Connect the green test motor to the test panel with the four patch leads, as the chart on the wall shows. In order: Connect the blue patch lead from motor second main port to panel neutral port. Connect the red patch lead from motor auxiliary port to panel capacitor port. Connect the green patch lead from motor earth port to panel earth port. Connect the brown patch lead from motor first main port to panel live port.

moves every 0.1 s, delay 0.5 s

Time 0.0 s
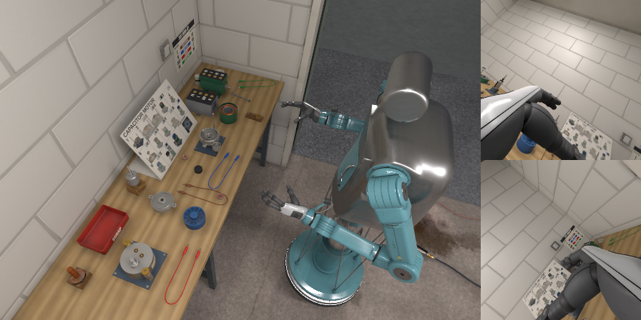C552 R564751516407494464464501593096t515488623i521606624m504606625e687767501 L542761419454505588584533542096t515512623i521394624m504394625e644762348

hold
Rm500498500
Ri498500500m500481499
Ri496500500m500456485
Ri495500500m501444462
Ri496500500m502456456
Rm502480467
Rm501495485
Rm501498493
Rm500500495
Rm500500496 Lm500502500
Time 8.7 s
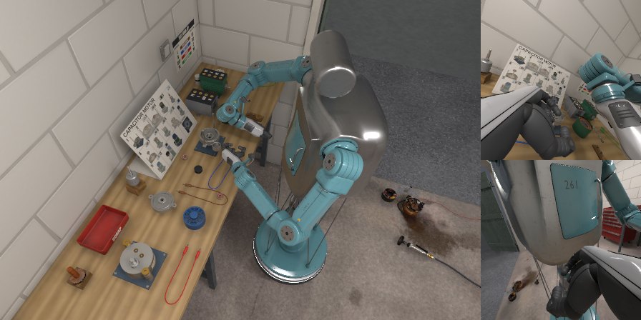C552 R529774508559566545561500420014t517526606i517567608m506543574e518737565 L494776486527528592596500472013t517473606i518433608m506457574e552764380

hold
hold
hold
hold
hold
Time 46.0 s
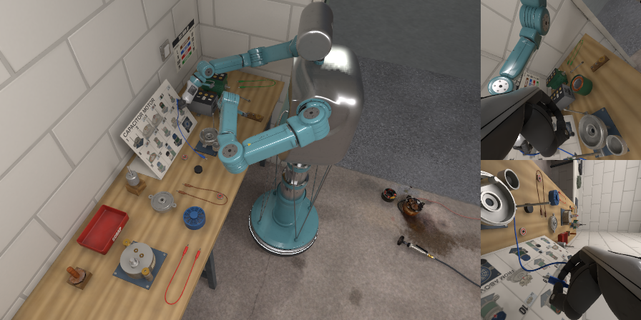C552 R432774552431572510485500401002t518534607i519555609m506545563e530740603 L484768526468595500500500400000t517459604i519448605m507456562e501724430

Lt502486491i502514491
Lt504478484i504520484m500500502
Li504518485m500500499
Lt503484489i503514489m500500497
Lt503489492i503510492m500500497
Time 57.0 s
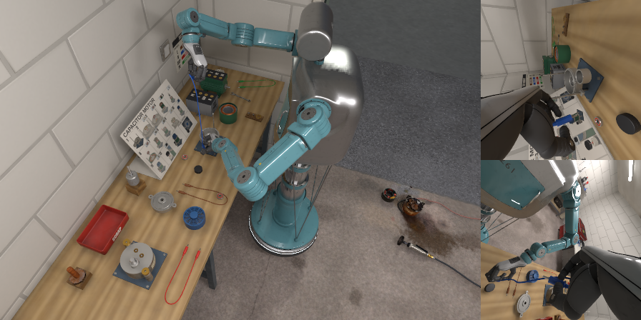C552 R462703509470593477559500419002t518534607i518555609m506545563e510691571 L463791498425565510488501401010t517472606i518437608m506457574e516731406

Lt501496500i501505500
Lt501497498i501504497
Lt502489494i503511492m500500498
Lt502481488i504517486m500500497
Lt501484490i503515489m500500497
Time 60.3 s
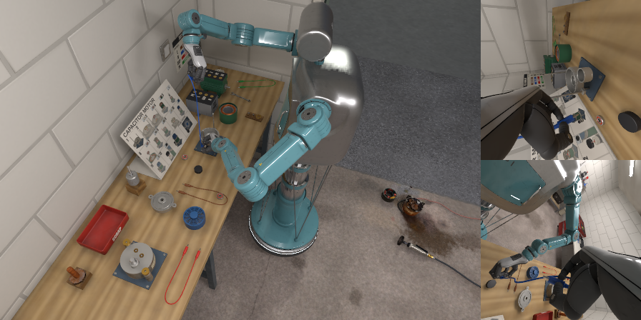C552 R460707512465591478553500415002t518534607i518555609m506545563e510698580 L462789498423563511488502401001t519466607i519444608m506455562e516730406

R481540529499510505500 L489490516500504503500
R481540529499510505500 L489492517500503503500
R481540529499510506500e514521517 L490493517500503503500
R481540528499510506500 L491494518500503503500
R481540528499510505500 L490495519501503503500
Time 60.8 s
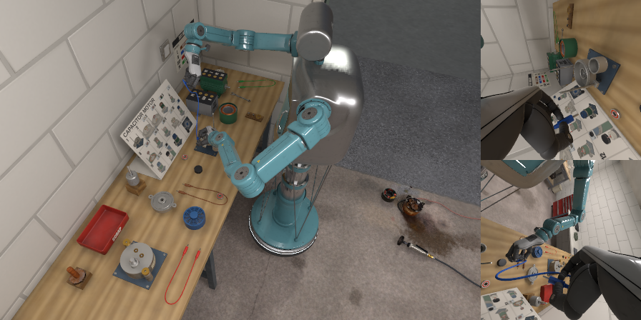C552 R448729529450585483532499405002t518534607i518555609m506545563e515715594 L456780504419558513485501401001t519466607i519444608m506455562e511727410

R480540529499510505500 L490497519501503502500
R480539529499511506500 L491498519500503502500
R481539528500512507500t501515492i503484490 L491499520500503503500
R484535525500512507500t502517490i504482488 L492499519501504503500
R486531522501512507500t502520488i505480485 L494500516501504503500
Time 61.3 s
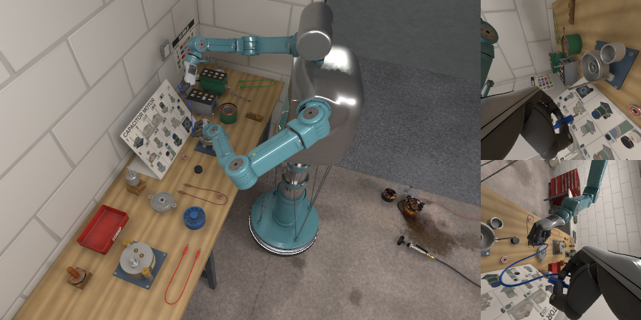C552 R438750544440580491514500401002t518534607i518555609m506545563e522726602 L450776514417553518479501402001t519466607i519444608m506455562e507726418

R489523516501511506500 L495500513500503503500
R493516510500508505500t501516491i503484488m500500499 L496501510500502502500
R496507505500504503500t501515492i503485490
R499503502t501514492 L500500501
hold
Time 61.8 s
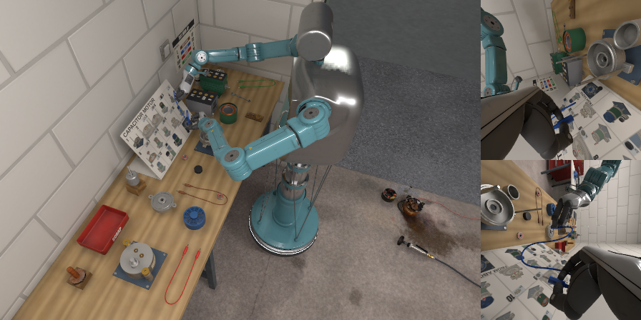C552 R429767558432573503495499400001t518534607i519555610m506545563e528736603 L446775523416550524473500404001t519466607i519444608m506455562e503727426

hold
R500500500500501500500
Lt500490493
hold
hold
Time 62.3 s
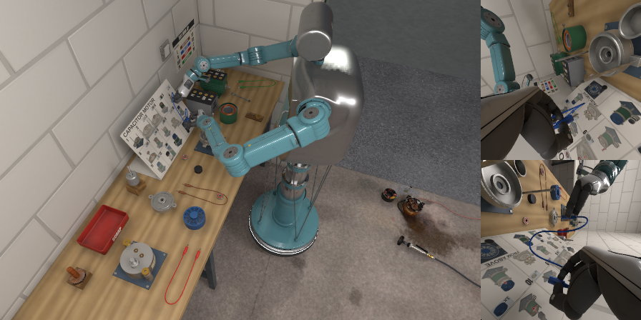C552 R426773562428569510486499401001t518534607i519555610m506545562e529738602 L445775527416548526471500404001t519466607i519444608m506455562e503727429

hold
B499494495
B495482484
B490467471
B486456461
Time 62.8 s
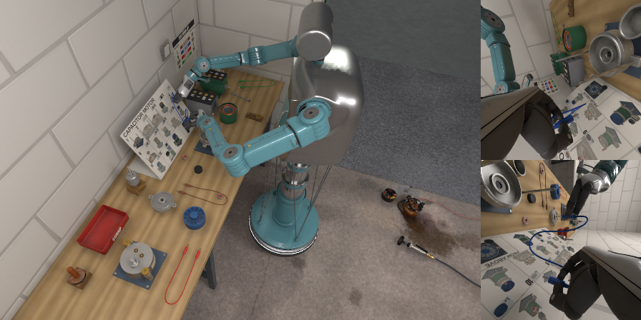C552 R426773562428569511485499401001t518534607i519555610m506545562e529738602 L445775527416548526471500404001t519466606i519444608m506455562e503727429

B485450456
B485452457
B487459463
B491471474
B496487488
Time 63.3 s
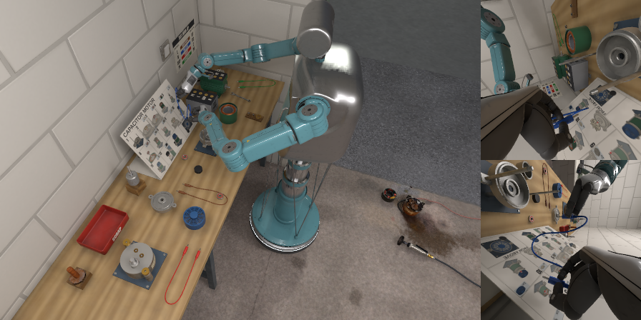C552 R433773581429569515479500402001t518534607i519555610m506545562e543738619 L450776544418548531465500406001t519466606i519444608m506455562e502727448

R498500497
L497501496501501500500
hold
hold
hold
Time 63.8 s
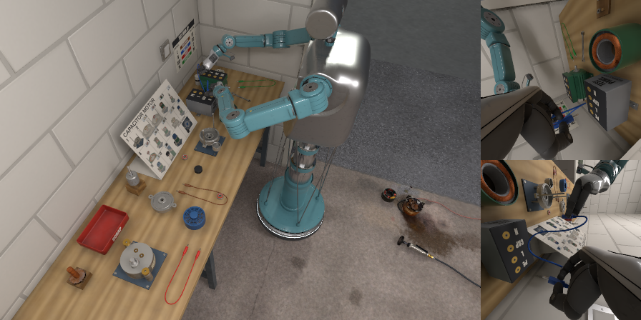C552 R456773623431569524466499406001t518534607i519555610m506545562e565738641 L468775585422547541453499412001t519466606i519444608m506455562e504727476

hold
hold
hold
hold
hold
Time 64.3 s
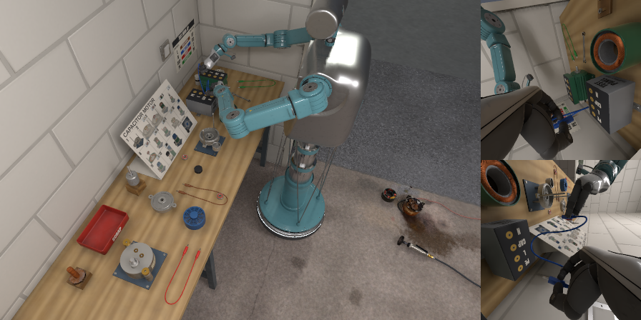C552 R455773621432569524466499406001t518534607i519555610m506545562e564738640 L467775583423547542452500412001t519466606i519444608m506455562e504727475

hold
hold
hold
hold
hold
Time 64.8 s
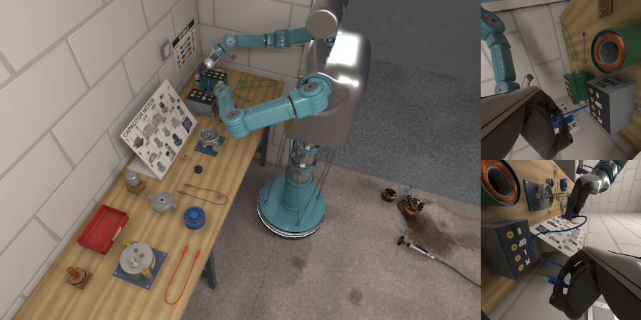C552 R455773621432569524466499406001t518534607i519555610m506545562e564738641 L467776583423547542452500412001t519466606i519444608m506455562e504727475

hold
hold
hold
Lt499490493i502511493
hold
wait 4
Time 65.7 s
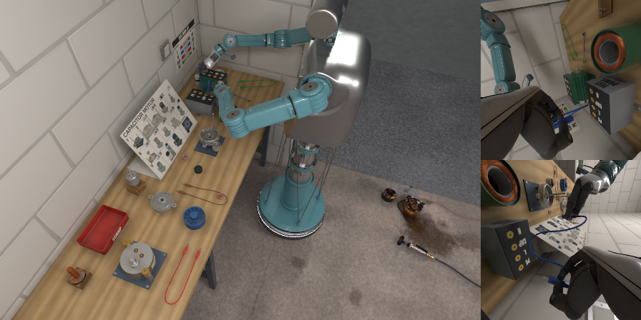C552 R455773621432569524466499406001t518534607i519555610m506545562e564738641 L467776583423547542452500412001t518466606i520444608m506455562e504727475

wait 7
Lt500491495
hold
hold
hold
hold
hold
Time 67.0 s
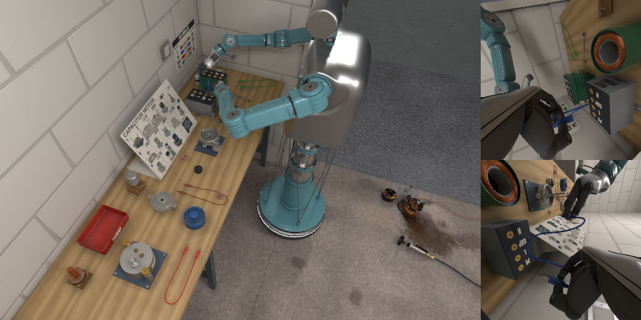C552 R455773621432569524466499406001t518534607i519555610m506545562e564738641 L467776583423547542452500412001t517465606i521444609m506455562e504727475

hold
hold
hold
Lt501491495
hold
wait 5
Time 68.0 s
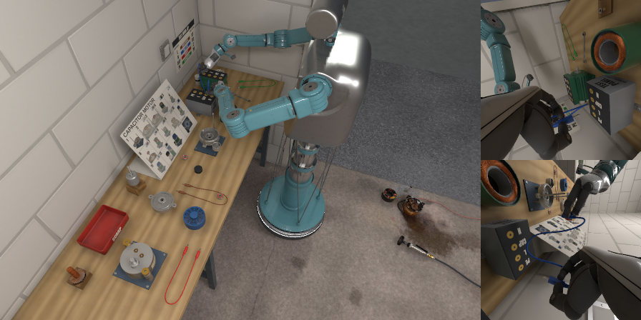C552 R455773621432569524466499406001t518534607i519555610m506545562e564738641 L467776583423547542452500412001t517465606i521444609m506455562e504727475

hold
hold
hold
hold
Lt502491495
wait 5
R492502506500500502500 L501504499500496500500
R485505514500500503500 L503509498500491500500
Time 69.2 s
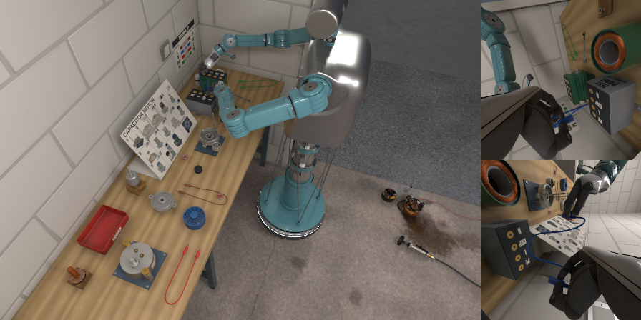C552 R455773621432569524466499406001t518534607i519555610m506545562e564738641 L467776583423547542452500412001t518466606i521444608m506455562e504727475

R482508525500502506500 L505513502500486500500t502489494i501513491
R484510535502505509500 L505514510500484499500t501491495i500512492
R491510542504507509500 L503511525499485498500t501489494i501513491
R499508544505509508500t502516491i503483488m500500501 L500507539499489497500t501489493i502512492
R510508537505509506500 L497509547499494496500
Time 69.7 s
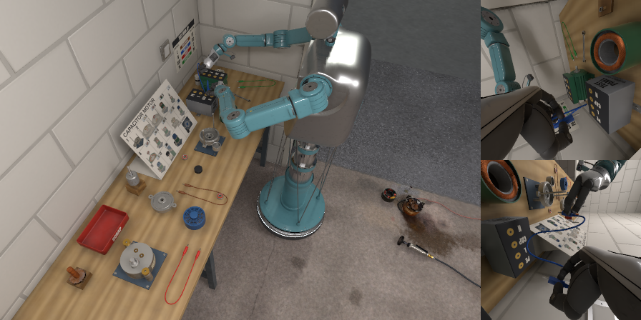C552 R452774624430567524466499406001t518534607i519555610m506545562e562738639 L467777582420547537457500409001t518466606i521444609m506455562e506731475

R518510525504507504500t501514492i502485490 L495516546499498496500t501486492i501515490
R515517511503503502500i503485490 L495524534t502484490i503516488
R508525502 L497529519t502481488i504518486
R503524498 L498526507t502479486i504520484
R501517499 L499519502t503477484i505522483
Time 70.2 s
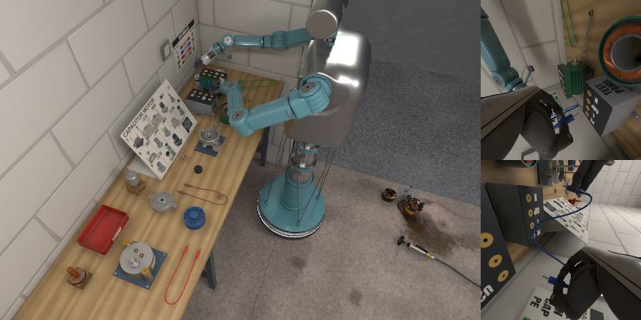C552 R449778644425555537455499411001t518534607i519555610m506545563e564740638 L467784596416551519478500402001t519466606i519444608m506455562e511740494

R500508500 L500511501t502478485i505520485
R500503500 Lt502482488i504517488m500500499
Lt500486491i503513491m500499498
Lt500491495i502510494m500499499
hold
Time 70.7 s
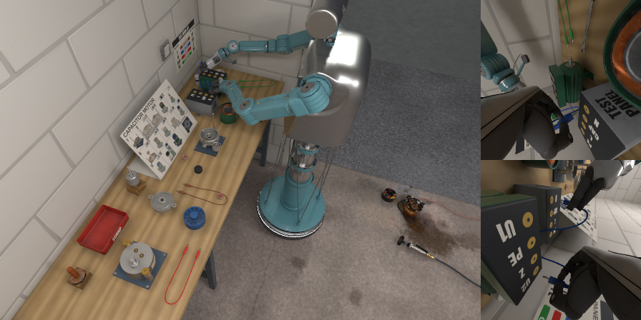C552 R453789647425553540453500412001t518534607i518555610m506545563e567745637 L466797606417553518479500402001t520466607i519445607m506455562e519744509

Lm500501501
hold
hold
hold
hold
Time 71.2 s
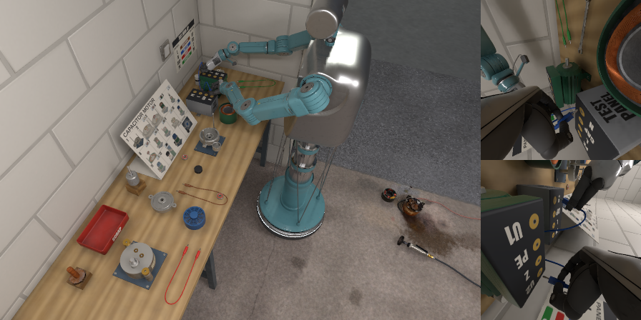C552 R453789647425553540452500412001t518534607i518555610m506545563e567745637 L466797606417553518478500402001t520466606i519445608m506454561e520745510

hold
hold
hold
hold
hold
Lt499490494i502510493m500500501
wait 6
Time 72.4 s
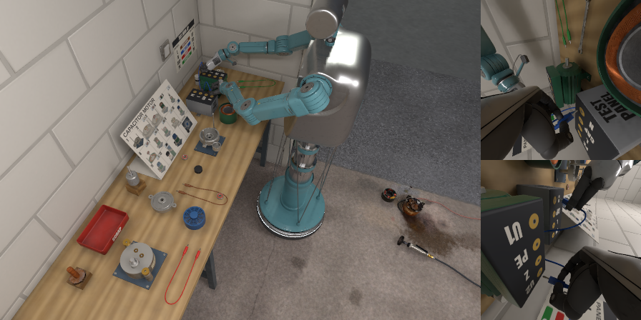C552 R453789647425553540453500412001t518534607i518555610m506545563e567745637 L466797606417553518478500402001t519466606i519445608m506455562e520745510

hold
hold
hold
hold
hold
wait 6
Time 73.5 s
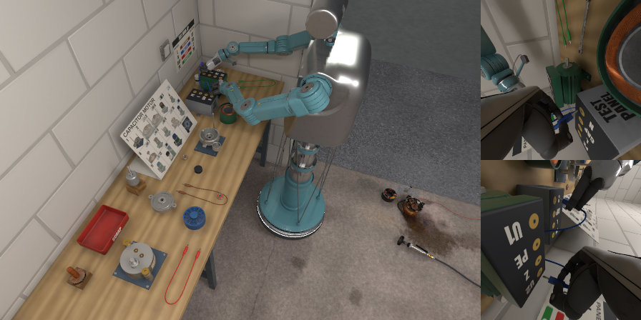C552 R453789647425553540453500412001t518534607i518555610m506545563e567745637 L466797606417553518478500402001t519466606i519444608m506455562e520745510

hold
Lt499491495i502511493
hold
hold
hold
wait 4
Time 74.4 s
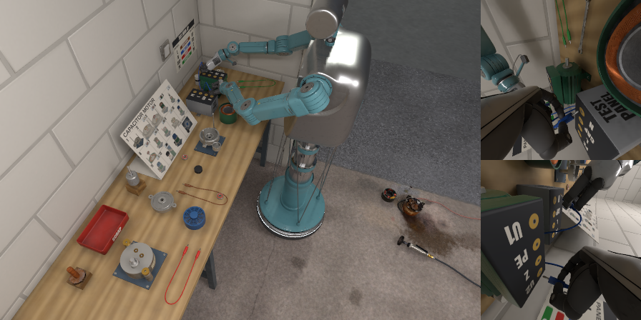C552 R453789647425553540453500412001t518534607i518555610m506545563e567745637 L466797606417553518478500402001t517466606i524445608m506455562e520745510

Lt503491494
hold
hold
hold
hold
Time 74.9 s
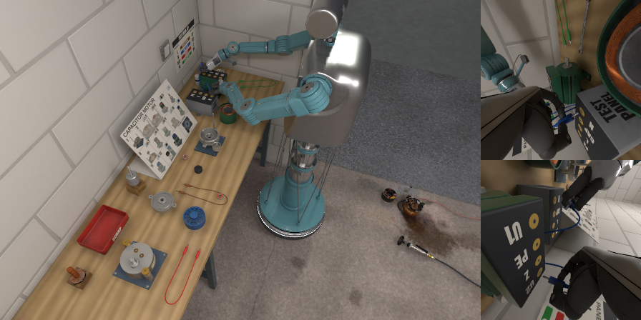C552 R453789647425553540453500412001t518534607i518555610m506545563e567745637 L466797606417553518478500402000t517465606i524445608m506455562e520745510

R501501499 L498501501
R502502497 L496502501
R502503497 L496502501
R502503498 L497503501
R501503499 L498504500t503490494
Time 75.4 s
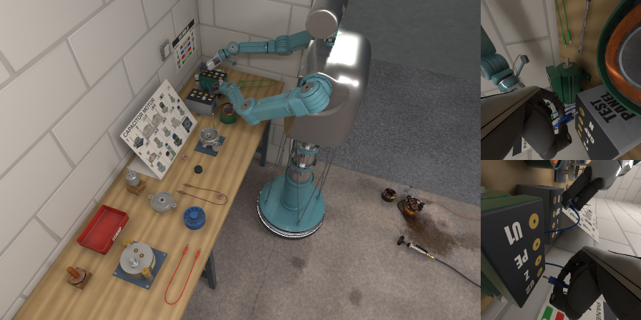C552 R453789647425553540452500412001t518534607i518555610m506545563e567745637 L466797606417553518478500402000t517465606i524445608m506455562e520745510

R501504499 L499504500
R500504499 L501503500
R500504500 L502503500
R500503500 L503503500
R501504500 L504503500
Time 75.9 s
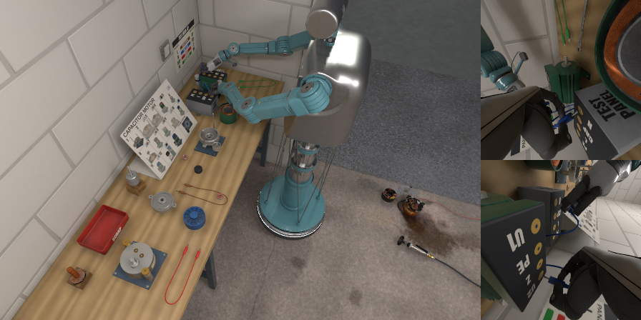C552 R454790646425553540452500412001t518534607i518555610m506545563e568746637 L464799606417553518478500402000t518466606i524445608m506455562e521744512

hold
Rt502516491i504483488
Rt503519489i505481486 L500500500t504490494i497511492
Rt503521487i505479484
Rt504523485i506477481
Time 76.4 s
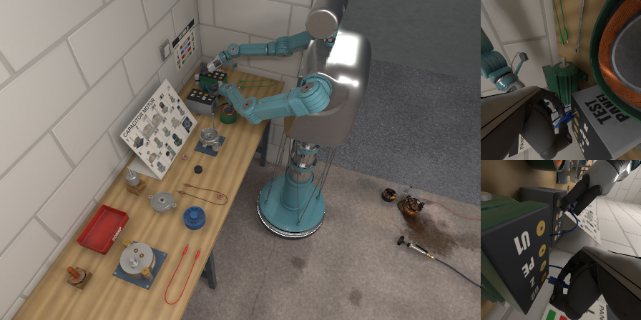C552 R454792646425553540453500412001t517534607i518555610m506545563e568747636 L465800606417553518478500402000t518466606i524445608m506455562e522746512

Rt504525483i506475479 Lt503489493
Rt504526481i506474477 Lt502486491i501513491
Lt502483490i502515490
Lt501484491
Lt501488493i501511493m500500499
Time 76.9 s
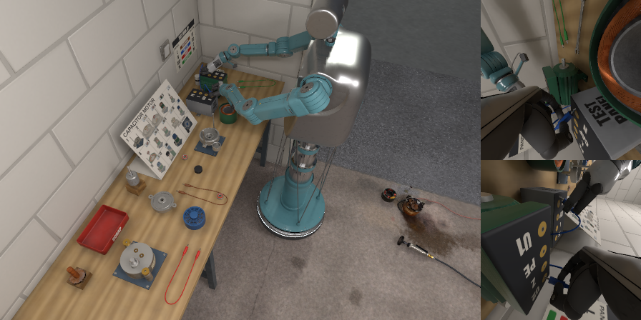C552 R454792646425553540453500412001t517534607i518555610m506545563e568747636 L466800606417553518478500402001t520466606i520445608m506455562e522746512

Lt500490494i501509495
Lt501488493i502510494
Lt501486492i502513492m500500501
Lt500490494i500510494
Li497511492
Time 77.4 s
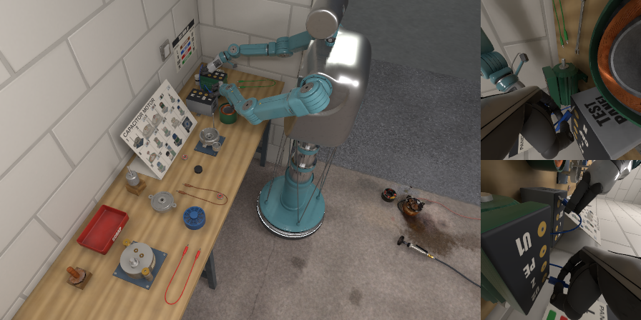C552 R454792646425553540453500412001t517534607i519555610m506545563e568747636 L466800606417553518478500402001t521466606i520445608m506455562e522746512

Li501510494
Rt504527481i506473477 Lt501487493i502511493
Lt500489494
Lt501486492i500514491
Lt501490495i498511493m500500499
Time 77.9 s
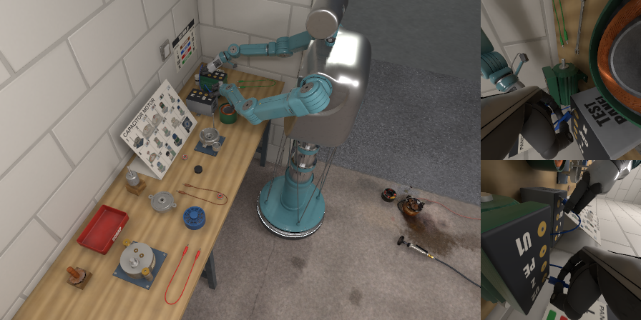C552 R454792646425553540453500412001t517534607i519555610m506545563e568747636 L466800606417553518478500402001t521466606i519445608m506455563e522746512

hold
Li501510493
Lt501490494i502509494
hold
hold
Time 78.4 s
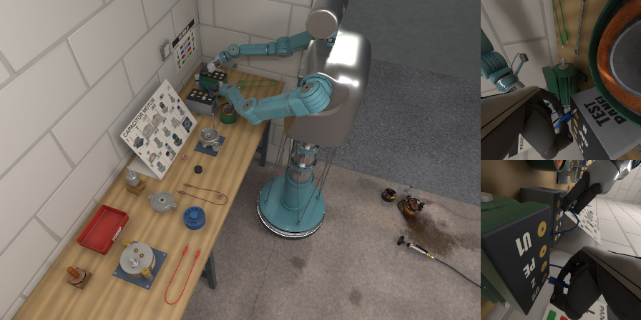C552 R454792646425553540453500412001t517535607i519555611m506545563e568747636 L466800606417553518478500402001t520466606i519445608m506455562e522746512

hold
hold
hold
hold
hold
